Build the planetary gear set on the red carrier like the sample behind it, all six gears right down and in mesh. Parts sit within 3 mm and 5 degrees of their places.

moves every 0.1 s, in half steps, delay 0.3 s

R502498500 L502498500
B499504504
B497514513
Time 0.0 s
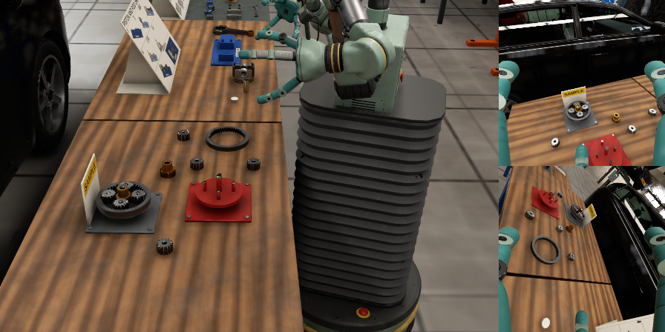C533 R522661710449526418415472544142t500418647i571541647m429541647e578689807 L506623543405519526516456589142t500582647i571459647m429459647e549584590

B495528525
B492540536
B489550545
B488556552
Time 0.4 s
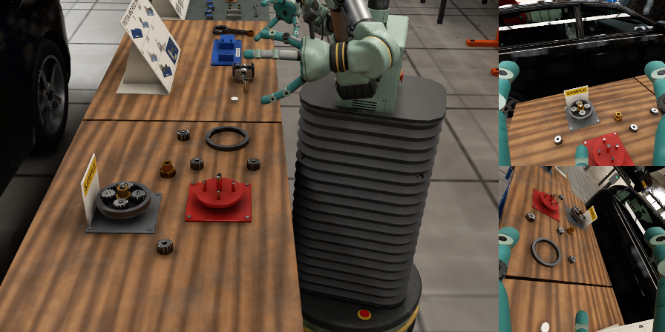C533 R520661704452525416413472541142t500418647i571541647m429541647e572689800 L510622536404519522512457590142t500582647i571459647m429459647e551584582

B487559554
B487557552
B488552547
B491543540
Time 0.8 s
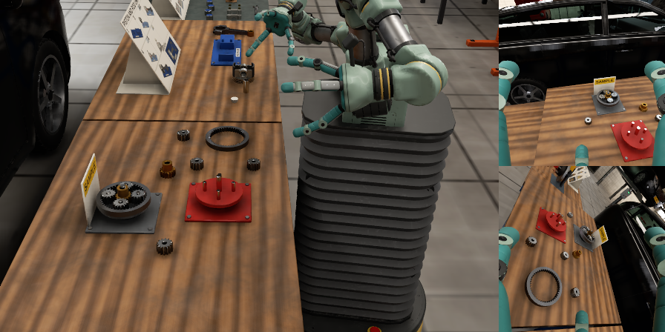C533 R515661665465526410408472528142t500418647i571541647m429541647e552689771 L529624498402519508499456590142t500582647i571459647m429459647e563584552

B494532530
B496518517
B499508506
B500509500
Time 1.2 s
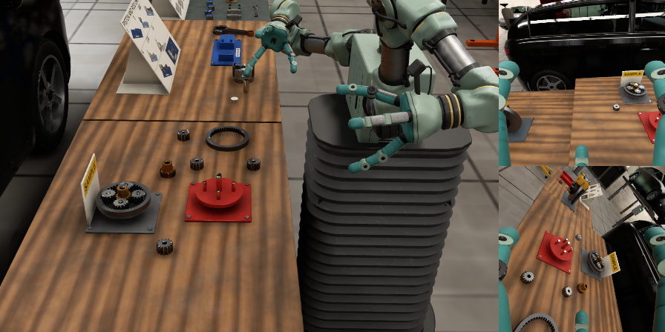C533 R515661635476526407405472516142t500418647i571541647m429541647e540689746 L549624471402519497489456589142t500582647i571459647m429459647e576584530

B501518499
B501528500
B502538500
B502548500
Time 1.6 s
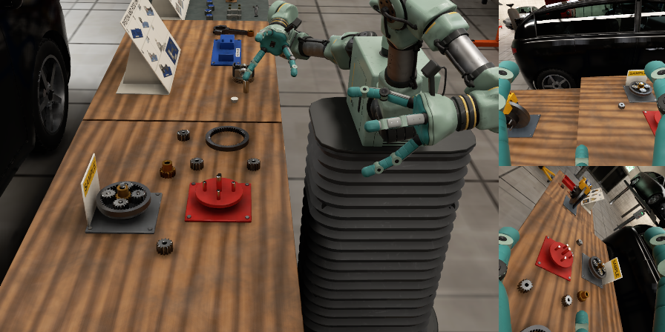C533 R514661633477525406405473516142t500418647i571541647m429541647e539689740 L550622470402519496488457590142t500582647i571459647m429459647e577584525

B503555500
B503559500
B503562500
L503496504 B502564500
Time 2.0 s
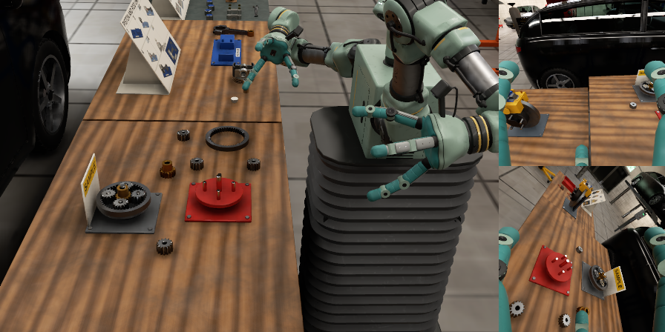C533 R514661611477526406405472515142t500418647i571541647m429541647e537689720 L550624447402519496488456589142t500582647i571459647m429459647e576584504

B502564500
B503562500
B503558501
B502553501
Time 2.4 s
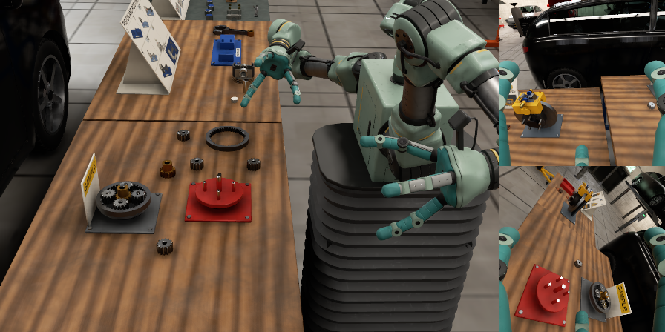C533 R513661585477526406405472516142t500418647i571541647m429541647e537689694 L550623421402519496488456589142t500582647i571459647m429459647e576584478

B502546500
B502538500
B501528500
B500517500
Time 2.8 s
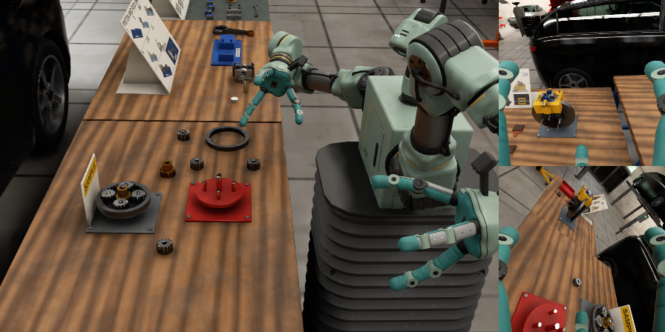C533 R513661561477526406405472515142t500418647i571541647m429541647e536689671 L549624397402519496488456589142t500582647i571459647m429459647e575584456

R503498508 B500507500
hold
hold
hold
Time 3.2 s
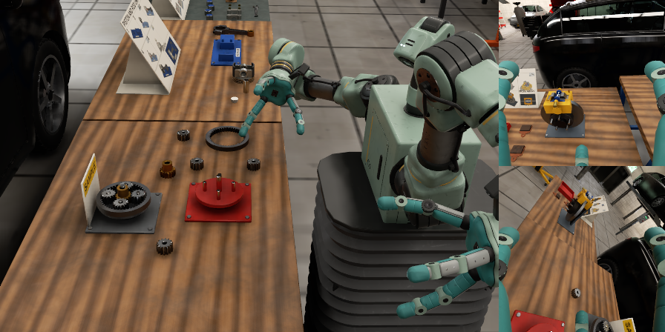C533 R513661552477526406405472515142t500418647i571541647m429541647e537689663 L549624388402519496488456589142t500582647i571459647m429459647e575584448

hold
hold
hold
hold
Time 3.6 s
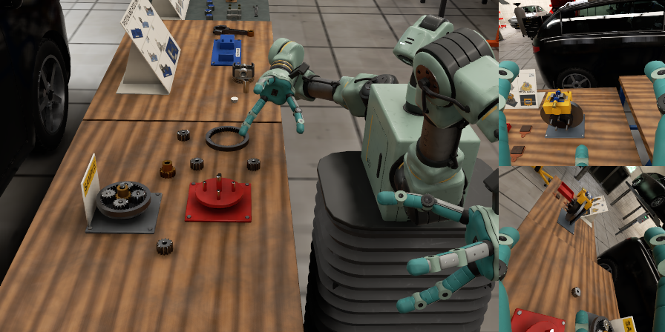C533 R513661554477526406405472516142t500418647i571541647m429541647e536689663 L549623390402519496487456589142t500582647i571459647m429459647e575584447

hold
R488510518499504496500t500504500i497498500m503498500
R473522534501510490500t500512500i490494500m510494500
R454538555501518482500i490494500m510494500
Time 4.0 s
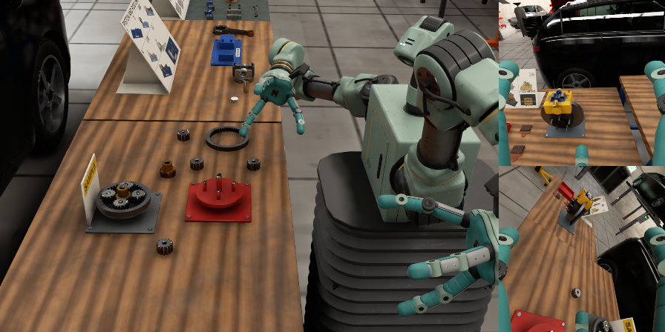C533 R513661553477526406405472515142t500418647i571541647m429541647e536689663 L549623389402519496487456589142t500582647i571459647m429459647e575584447

R441550569500526474500t500510499i491495499m509495499
R434554576500530470500t500507500i491495500m509495500
R432556577499534468500t500506500i490495500m510495500
R436554574501534465500t500505500i490494500m510494500
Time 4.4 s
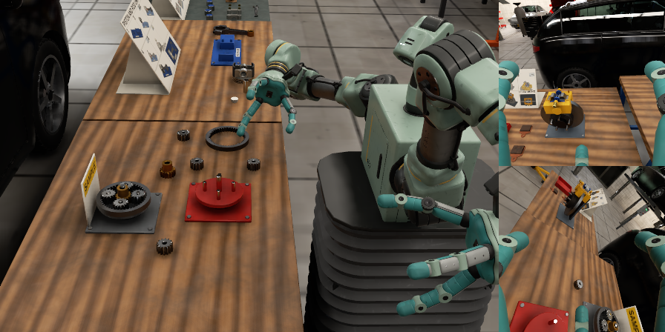C533 R506666560472528408405480523123t500430647i560534647m440534647e544690667 L549623389402519496487456589142t500582647i571459647m429459647e575584447

R438552572501534465500t500506500i490494500m510494500
R441548567501534465500t500507500i490494500m510494500
R443548565501534465500t500508500i490494500m510494500
R443546565501536465500t500508500i490494500m510494500
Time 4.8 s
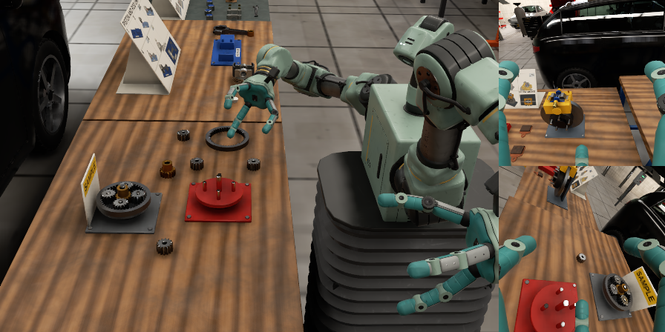C533 R495675573461534414408498540100t500438647i549528647m451528647e553690672 L549623389402519496488456589142t500582647i571459647m429459647e575584447

R443546565501536465500t500509500i490494500m510494500
R443546565501536465500t500509500i489494500m511494500
R443546565501536465500t500509500i489494500m511494500
R443546565503534465500t500512500i490494500m510494500
